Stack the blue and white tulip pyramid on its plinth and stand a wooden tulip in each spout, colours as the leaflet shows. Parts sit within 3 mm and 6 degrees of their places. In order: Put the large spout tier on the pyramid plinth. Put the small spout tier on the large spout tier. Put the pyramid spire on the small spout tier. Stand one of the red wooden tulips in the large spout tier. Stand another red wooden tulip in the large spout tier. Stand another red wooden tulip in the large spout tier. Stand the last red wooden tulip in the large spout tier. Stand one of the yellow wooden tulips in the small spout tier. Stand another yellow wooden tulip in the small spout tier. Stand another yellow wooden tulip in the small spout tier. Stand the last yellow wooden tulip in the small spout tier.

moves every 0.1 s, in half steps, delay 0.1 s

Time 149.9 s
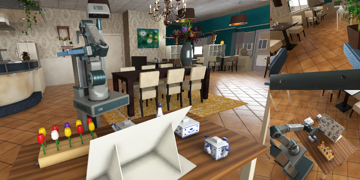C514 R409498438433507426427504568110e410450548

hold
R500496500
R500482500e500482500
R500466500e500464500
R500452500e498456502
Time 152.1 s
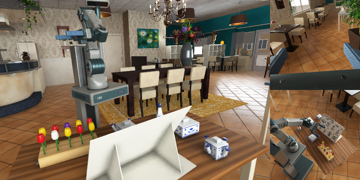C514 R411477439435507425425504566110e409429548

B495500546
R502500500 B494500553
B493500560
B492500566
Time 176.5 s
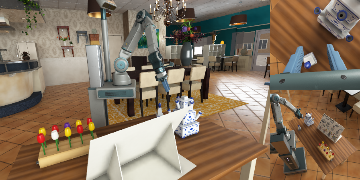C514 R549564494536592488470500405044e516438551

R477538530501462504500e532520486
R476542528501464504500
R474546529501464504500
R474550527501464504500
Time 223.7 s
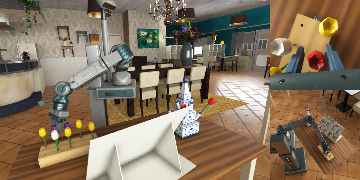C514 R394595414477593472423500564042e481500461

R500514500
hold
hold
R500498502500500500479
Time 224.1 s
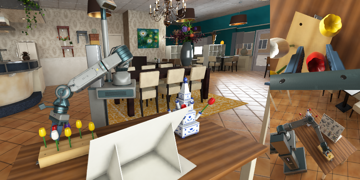C514 R394598414477593471423500564042e480503461

hold
R500500500
R500500500
R500500500500500500492
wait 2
R500482500
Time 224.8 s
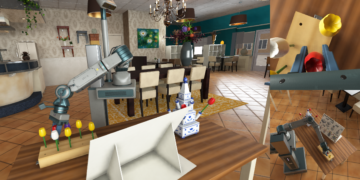C514 R394598414477593471423500564027e480502461

R500460500
R500438500
R500424502500498502500
R504408499502488502500
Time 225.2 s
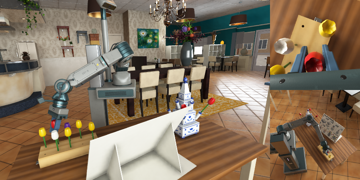C514 R394589414477593471423500564027e481498462

R510396500502478500500
R520390501500470500500
R533392501500466500500e516430534
R553402499502464500500e526436536
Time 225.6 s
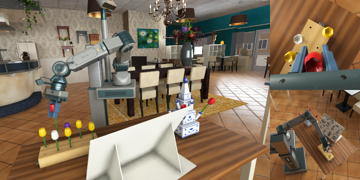C514 R398567414481593468413500549027e483484467

R571418502502462500500e535438541
R585442502500460498500e542446542
R596468504500460498500e544456541
R598490504500462500500
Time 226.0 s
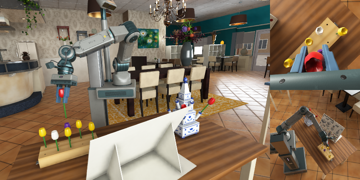C514 R413552415491593464403500523027e490471475

R598502506502462500500
R595508512502462500500
R592510517500460500500
R591510521500460498500
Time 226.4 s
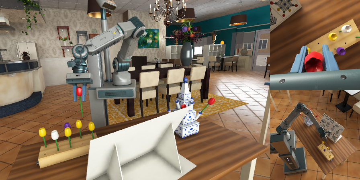C514 R434552417501593463400499495027e499464483

R590510525502462498500
R586510530502462500500e526478534
R583510533500460500500e526480536
R583508535500460498500
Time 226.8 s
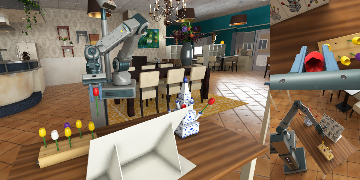C514 R452554423512593465406499467027e504458491

R581508537498462498500
R580508539496462499500
R580510539491462497500
R580508539489464496500e504474536
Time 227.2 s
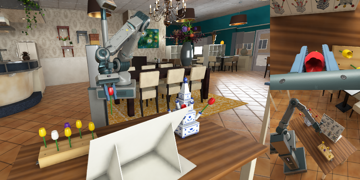C514 R470556431522592467419499442027e507453500

R578506540487464494500e502476534
R578506541486464490500e495478531
R576508542486466488500e492480526
R576506542484466487500e494484521
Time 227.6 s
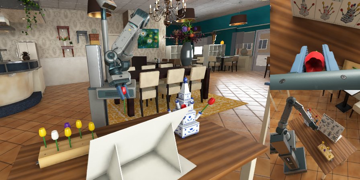C514 R486558439535587466437495423027e508448507

R576506544484468487500
R577506546485468486500
R579506547485466484500
R582506551487466482500
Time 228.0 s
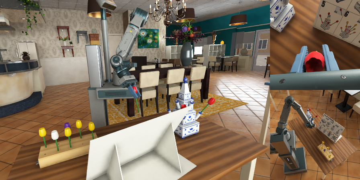C514 R502559449551579466456491411027e507445512

R586508552488468480500
R591508556489468482500
R594508561491468483500e531514503
R592508561493470485500
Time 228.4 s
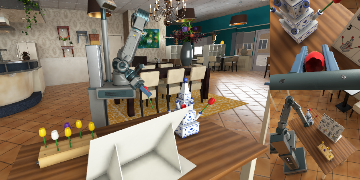C514 R520561461568569474477487404027e509446512

R582508555496474489500
R561506536499482494500
R538502522500488498500
R518500509
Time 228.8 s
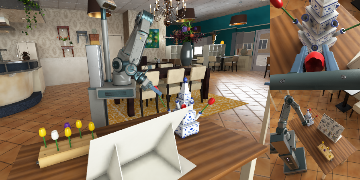C514 R536562470576563484492485401027e515448514

hold
R500500500
R500500500
R502502500
R504510497499500496500
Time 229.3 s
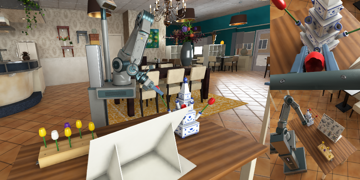C514 R537562471576563485493485401027e516448515

R508520497501498494500
R513528494
R517532495
R519536495
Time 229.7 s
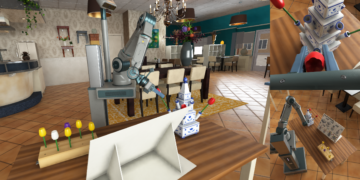C514 R539567470578561486494486401027e519452511

R521538494
R519534493
R513526496
R506514499
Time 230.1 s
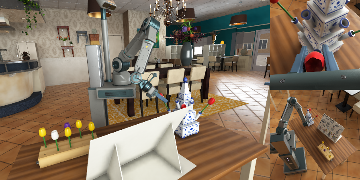C514 R543574469578561486494486401027e524459507

R502504500
R502502500
hold
R502502500500500500526
hold
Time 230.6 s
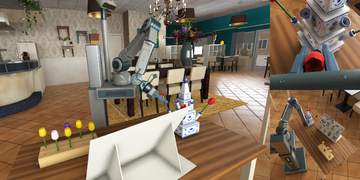C514 R544575469578561486493486401027e525461506

hold
hold
R496498501
R482496501
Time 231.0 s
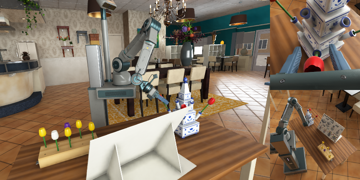C514 R544575469578561486494486401053e525461506

R462494502500502500500e499504496
R431492502501512504500e493498497
R411490499504522510488e479480497
R408486495507530515500e471466509
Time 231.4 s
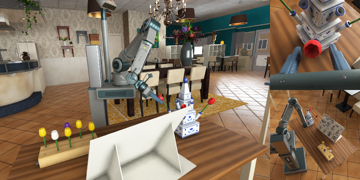C514 R533574469576563482488486402053e524461505

R413486492510530521500e473460523
R423488491512528522500
R429488490514528524500
R431488489516528524500
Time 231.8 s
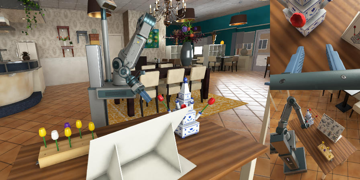C514 R516571467561574472469490405041e518454508

R434486491516528522500
R435486489516528520500
R435486489517530519500
R435486487517530517500
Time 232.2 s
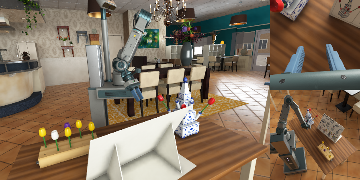C514 R502568465543585471452495413041e513446515

R436486484516532513500
R434490481514534512500
R435492477512534510500e502506489
R434496471509536505500e506514479
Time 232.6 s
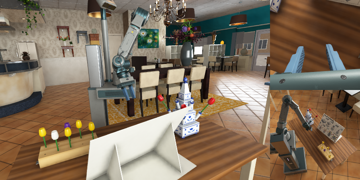C514 R488566462528592473433499426041e509443517

R437500464504538501500
R436504460502538502500
R440504457500538502500
R440508457500538502500
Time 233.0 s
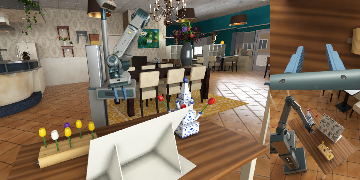C514 R475566454519593470415501447041e509446511

R441512453498538500500
R443514451498538500500
R443516449500536500500
R442516447500538500500
